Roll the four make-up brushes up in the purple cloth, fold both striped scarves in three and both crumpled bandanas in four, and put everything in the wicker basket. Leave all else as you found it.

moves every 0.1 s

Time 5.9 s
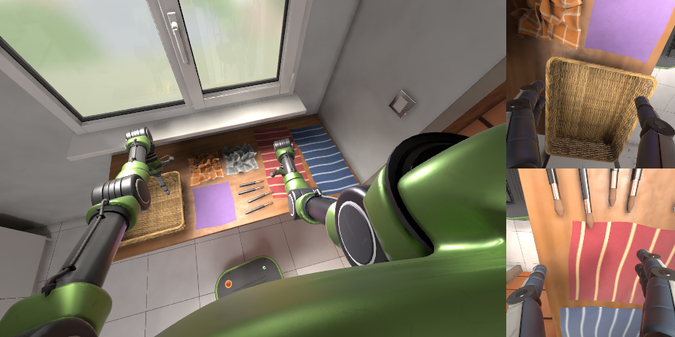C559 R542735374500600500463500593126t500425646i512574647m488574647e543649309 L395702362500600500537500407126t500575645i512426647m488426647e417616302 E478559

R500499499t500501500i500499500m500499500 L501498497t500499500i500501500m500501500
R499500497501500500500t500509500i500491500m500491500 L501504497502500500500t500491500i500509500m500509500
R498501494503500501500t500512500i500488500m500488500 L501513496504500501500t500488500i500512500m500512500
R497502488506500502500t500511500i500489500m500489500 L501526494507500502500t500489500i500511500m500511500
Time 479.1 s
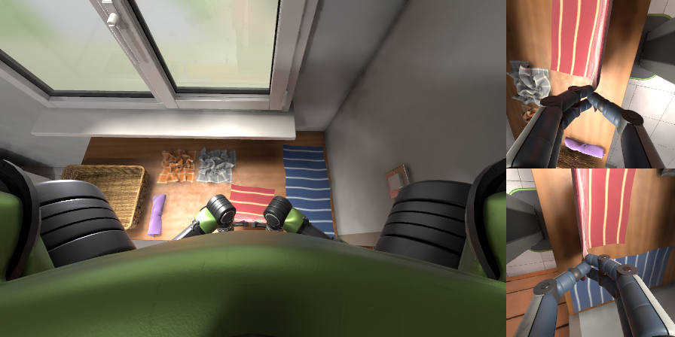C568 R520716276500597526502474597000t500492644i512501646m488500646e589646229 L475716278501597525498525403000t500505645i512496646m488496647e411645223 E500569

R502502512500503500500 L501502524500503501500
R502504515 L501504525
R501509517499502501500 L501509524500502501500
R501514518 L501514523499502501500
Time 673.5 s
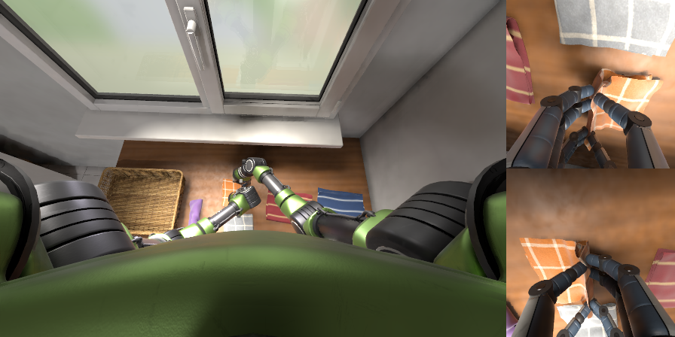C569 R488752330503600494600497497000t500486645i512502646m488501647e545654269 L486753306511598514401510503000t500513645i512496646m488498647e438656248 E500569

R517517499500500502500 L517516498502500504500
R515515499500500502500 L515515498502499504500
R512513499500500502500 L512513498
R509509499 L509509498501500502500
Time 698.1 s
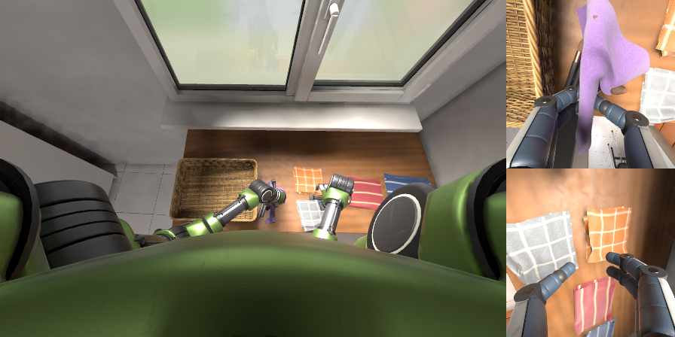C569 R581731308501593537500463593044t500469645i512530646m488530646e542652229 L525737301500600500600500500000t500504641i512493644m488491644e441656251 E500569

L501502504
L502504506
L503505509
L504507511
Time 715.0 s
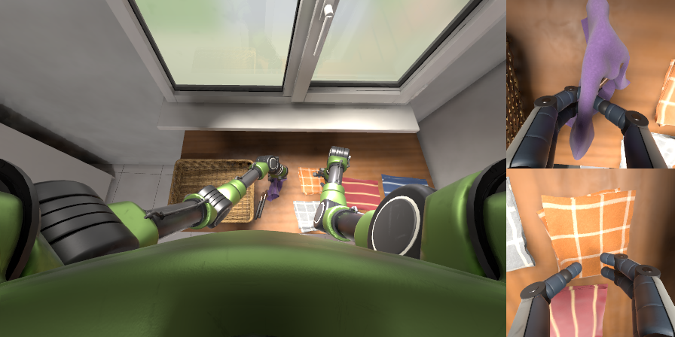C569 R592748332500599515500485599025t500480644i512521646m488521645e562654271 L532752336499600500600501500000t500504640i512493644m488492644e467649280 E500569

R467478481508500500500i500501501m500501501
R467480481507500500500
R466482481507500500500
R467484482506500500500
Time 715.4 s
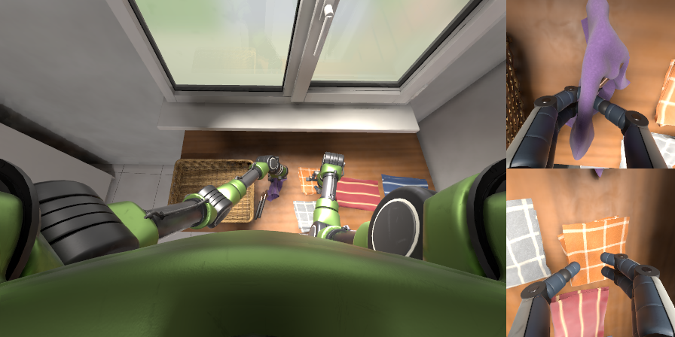C569 R581741327501597523500477597030t500476646i512522647m488523647e555656254 L532752336499600500600501500000t500504640i512493644m488492644e467649280 E500569

R468486482506500501500
R472489485505500501500
R477492488504500501500
R484495492
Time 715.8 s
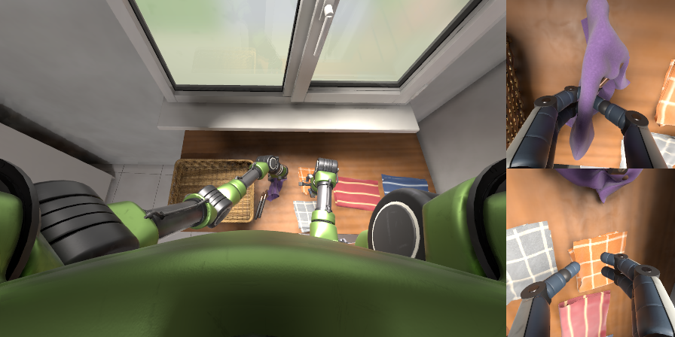C569 R573738322500596528501472596030t500476646i512522647m488523647e552656243 L532752336499600500600501500000t500504640i512493644m488492644e468649280 E500569

R491497495
hold
hold
R499499499
hold
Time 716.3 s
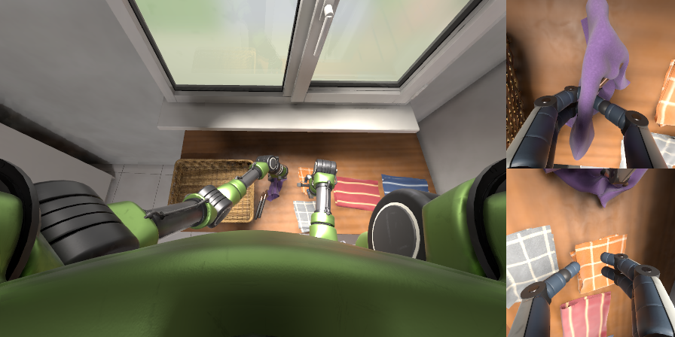C569 R571737321500596529501471596030t500476646i512522647m488523647e552656241 L532752336499600500600501500000t500504640i512493644m488492644e468649280 E500569

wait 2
L498499499
L497499499 B500498500
L496499498 B501497500
L496499498 B501496500
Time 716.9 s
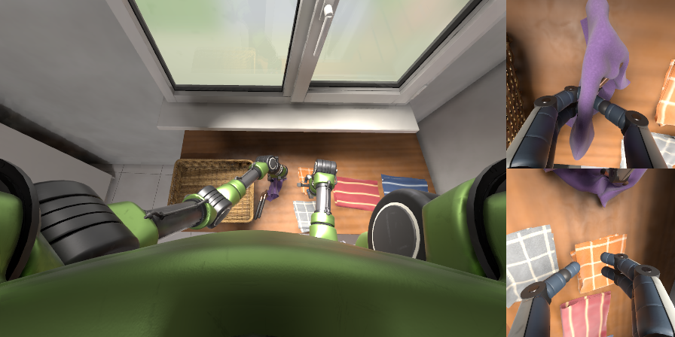C569 R571737321500596529501471596030t500476646i512522647m488523647e553656241 L532752336499600500600501500000t500504640i512493644m488492644e468650280 E500569

L495500498 B501496500
L493500497 B502495500
L492499497 B502494500
L491499497 B502493500
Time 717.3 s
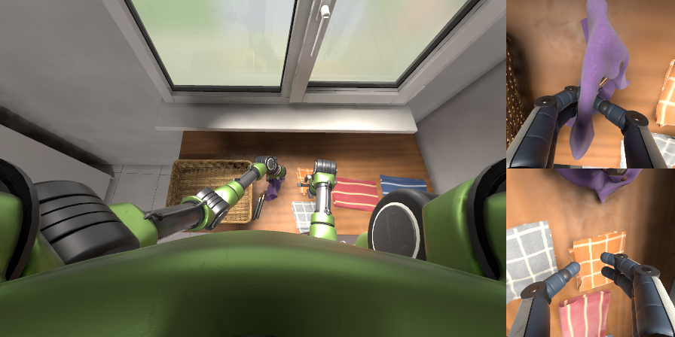C569 R571737321500596529501471596030t500476646i512522647m488523647e552656241 L530752335499600500600501500000t500504640i512493644m488492644e466650278 E500569

L490499496 B502492500
L489500495 B503491500
L488499496 B503490500
L487500496 B503490500
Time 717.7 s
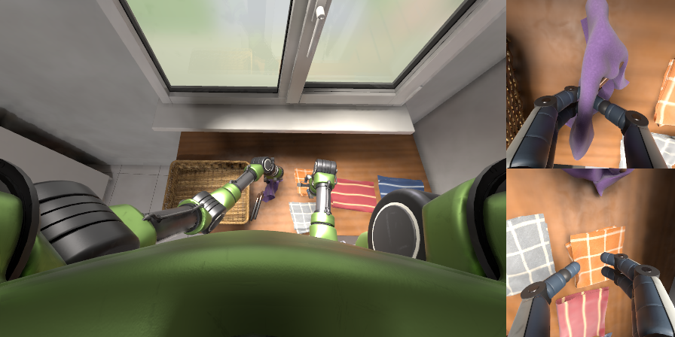C569 R571737321500596529501471596030t500476646i512522647m488523647e552656241 L526752334499600500600501500000t500504640i512493644m488492644e463652276 E500569

L486499496 B503489500
L485499495 B503489500
L484499494 B503488500
L483499494 B503487500
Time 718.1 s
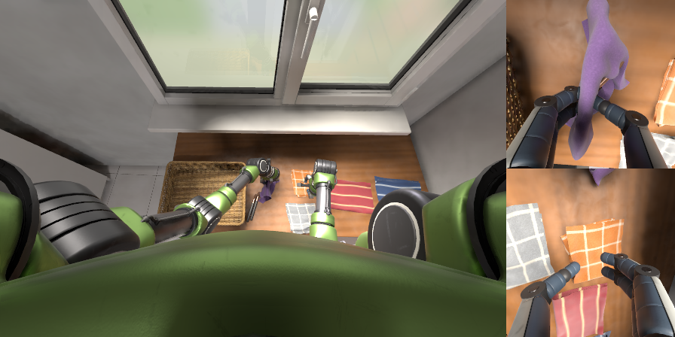C569 R571737321500596529501471596030t500476646i512522647m488523647e553656241 L522752333499600500600501500000t500504640i512493644m488492644e459653272 E500569

L482500494 B504486500
L482500495 B504486500
L482500494 B504486500
L481499494 B504486500
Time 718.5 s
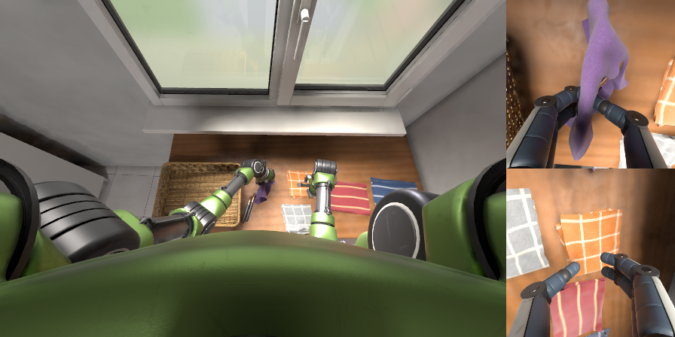C569 R571737321500596529501471596030t500476646i512522647m488523647e552656241 L515752331500600500600500500000t500504640i512493644m488492644e455655268 E500569

L480499494 B505485500
L480499493 B505484500
L480500494 B504484500
L480500493 B504484500
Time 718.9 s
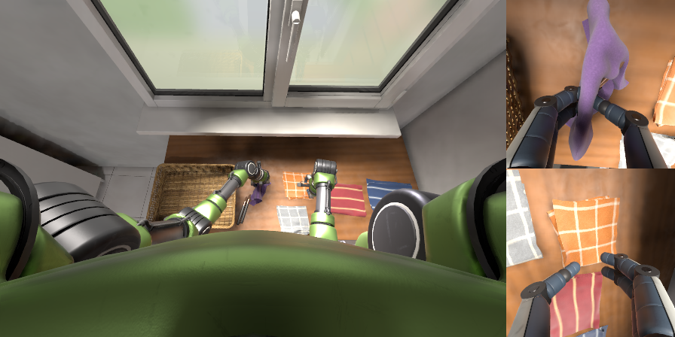C569 R571737321500596529501471596030t500476646i512522647m488523647e552656241 L508752329500600500600500500000t500504640i512493644m488492644e451656264 E500569

L479500493 B504484499
L479499493 B505484499
L479499493 B505484500
L478499493 B505483500
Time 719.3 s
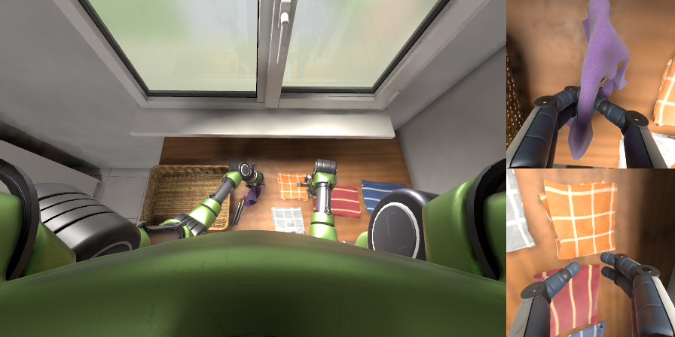C569 R571737322500596529501471596030t500476646i512522647m488523647e552656241 L501752327500600501600500500000t500504640i512493644m488492644e448656260 E500569

L479500493 B504483500
L479500493 B504484500
L479499493 B505484500
L479499493 B505484500
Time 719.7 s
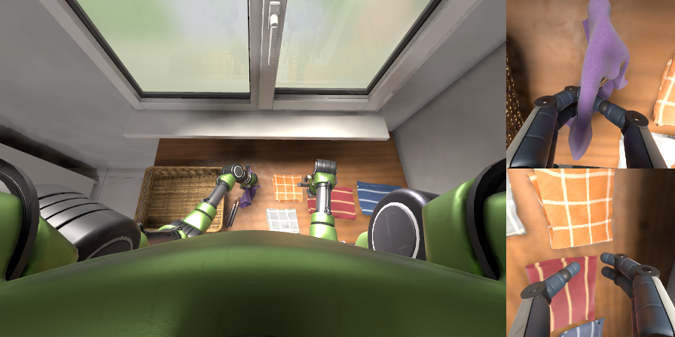C569 R571737322500596529501471596030t500476646i512522647m488523647e552656241 L494752325500600501600500500000t500504640i512493644m488492644e445656255 E500569

L479500494 B504484500
L480500494 B504484500
L480499494 B505485500
L481499493 B505486500
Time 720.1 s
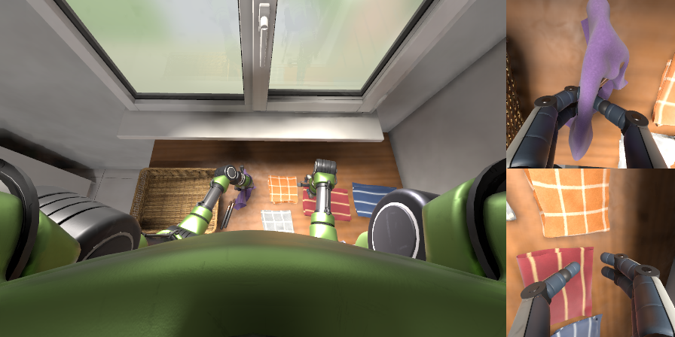C569 R571737322500596529501471596030t500476646i512522647m488523647e552656241 L487752324500600500600500500000t500504640i512493644m488492644e444656251 E500569

L481500494 B504486500
L482500494 B503486500
L483499494 B504486500
L483499493 B504487500
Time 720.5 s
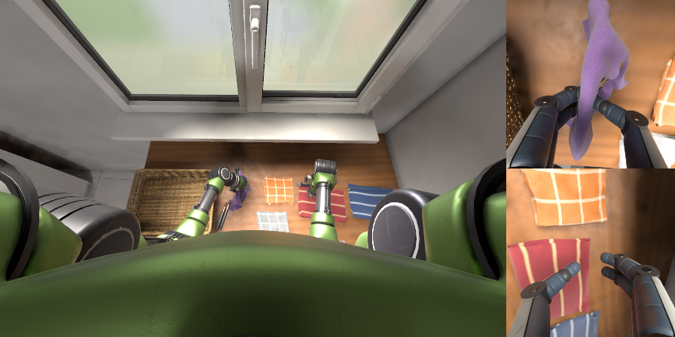C569 R571737322500596529501471596030t500476646i512522647m488523647e552656241 L481752322500600501600500500000t500504640i512493644m488492644e443656248 E500569

L484499494 B503488500
L484500495 B503488500
L485500495 B503489500
L486500495 B503490500
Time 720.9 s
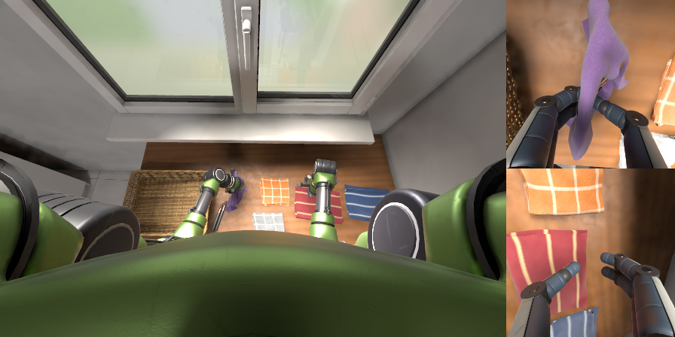C569 R571737322500596529501471596030t500476646i512522647m488523647e552656241 L475752320500600501600500500000t500504640i512493644m488492644e443656245 E500569

L487499496 B503491500
L488499496 B503491500
L489499497 B502492500
L491500496 B502493500
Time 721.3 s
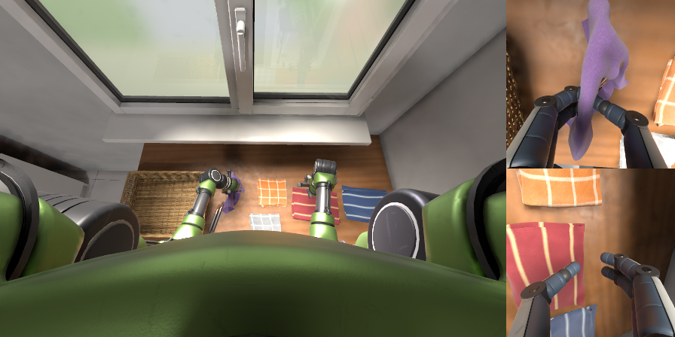C569 R571737322500596529501471596030t500476646i512522647m488523647e552656241 L471752319500600500600500500000t500504640i512493644m488492644e443656243 E500569

L492500496 B502494500
L492500497 B502494500
L493499497 B501495500
L495499498 B501496500
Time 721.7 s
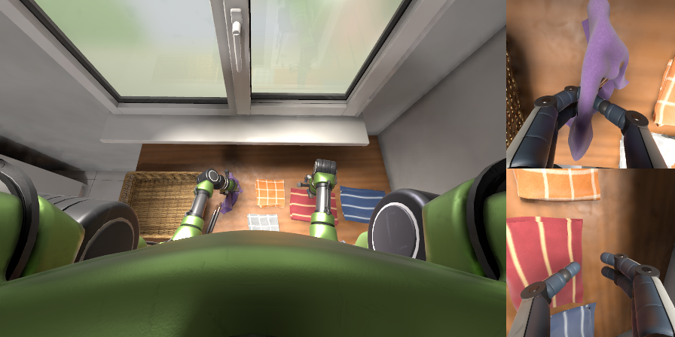C569 R571737322500596529501471596030t500476646i512522647m488523647e552656241 L469752318500600501600500500000t500504640i512493644m488492644e443656242 E500569

L496499498
L497500498 B500498500
hold
hold
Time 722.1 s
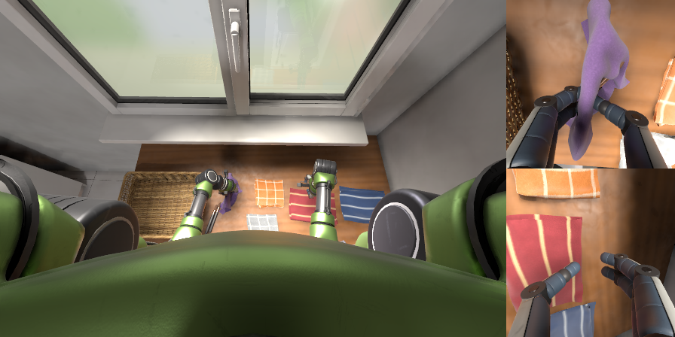C569 R571737322500596529501471596030t500476646i512522647m488523647e552656241 L468752318499600500600501500000t500504640i512493644m488492644e444656242 E500569

hold
hold
hold
hold
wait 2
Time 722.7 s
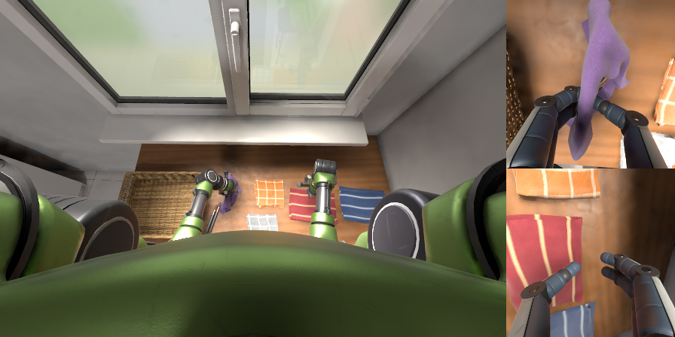C569 R571737322500596529501471596030t500476646i512522647m488523647e552656241 L468752318499600500600501500000t500504640i512493644m488492644e444656242 E500569

hold
hold
hold
hold
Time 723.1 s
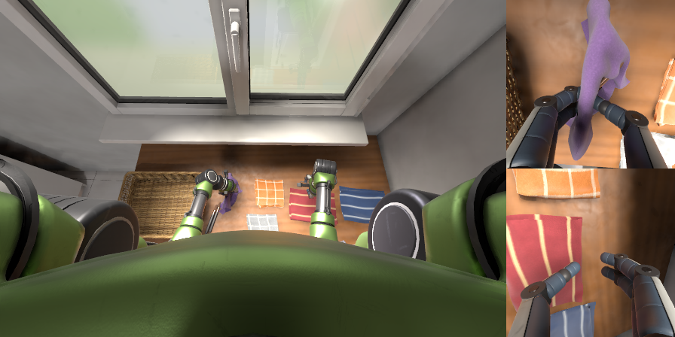C569 R571737322500596529501471596030t500476646i512522647m488523647e552656241 L468752318499600500600501500000t500504640i512493644m488492644e444656242 E500569

hold
hold
hold
hold
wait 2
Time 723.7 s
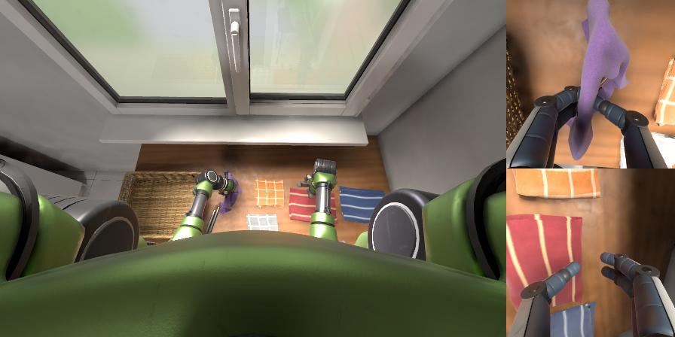C569 R571737322500596529501471596030t500476646i512522647m488523647e552656241 L468752318499600500600501500000t500504640i512493644m488492644e444656242 E500569

hold
hold
hold
hold
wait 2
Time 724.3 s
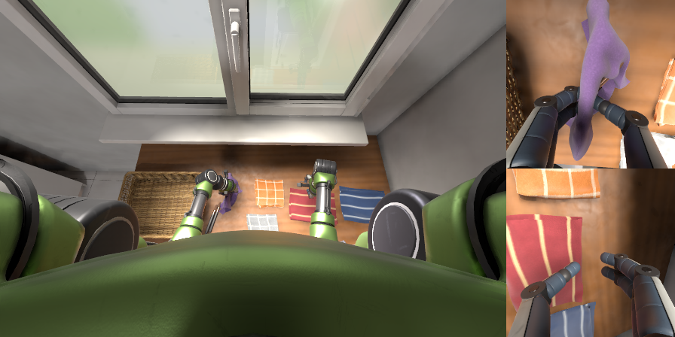C569 R571737322500596529501471596030t500476646i512522647m488523647e552656241 L468752318499600500600501500000t500504640i512493644m488492644e444656242 E500569

hold
hold
hold
hold
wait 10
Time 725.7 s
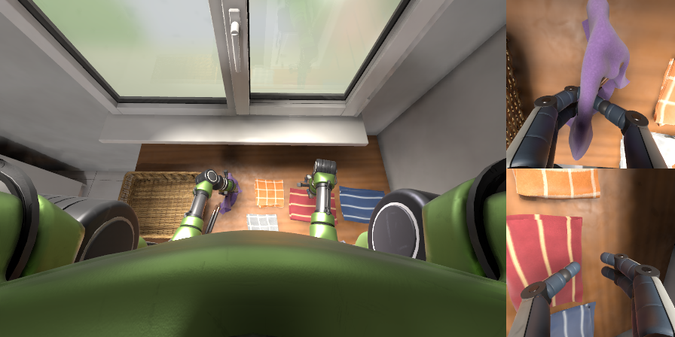C569 R571737322500596529501471596030t500476646i512522647m488523647e552656241 L468752318499600500600501500000t500504640i512493644m488492644e444656242 E500569

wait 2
L499491500500502500500
L499481501501504500500
L499470503501508500500
L499465503501511500500
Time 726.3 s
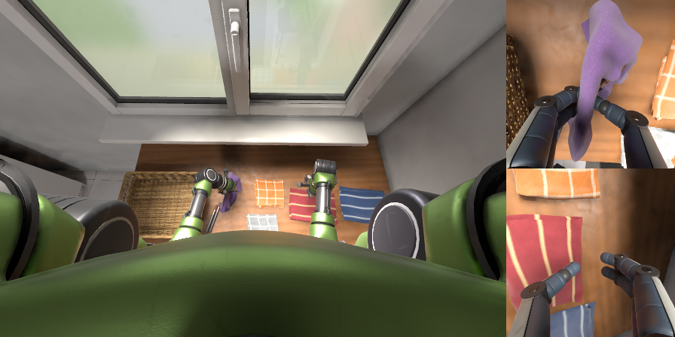C569 R571737322500596529501471596030t500476646i512522647m488523647e552656241 L468747318499600501600501496000t500504640i512493644m488492644e443655240 E500569

L499467505502514500500
L499473505503516501500
L499479506504518501500
L500483506504519501500
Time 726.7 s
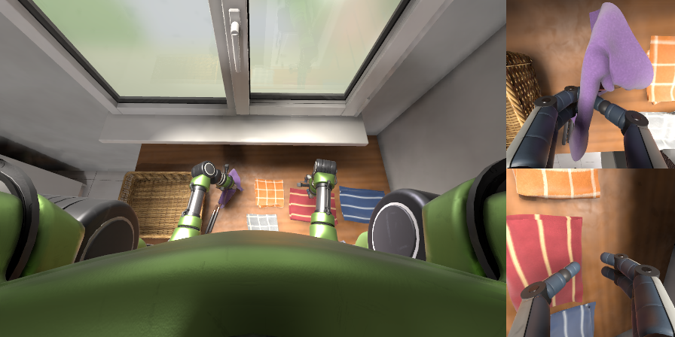C569 R571737322500596529501471596030t500476646i512522647m488523647e552656241 L467737320499600505598502478000t500504640i512493644m488492644e443655240 E500569

L500486506504519501500
L500488506504518501500
L500490507504518501500
L500491508504518502500
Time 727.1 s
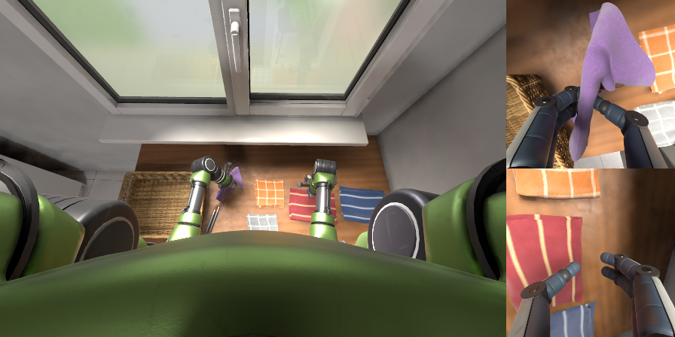C569 R571737322500596529501471596030t500476646i512522647m488523647e552656241 L467733323500600510590504457000t500504640i512493644m488492644e443656242 E500569

L500493508504518502500
L500494508504518502500
L500495508504518503500
L500495509504518504500
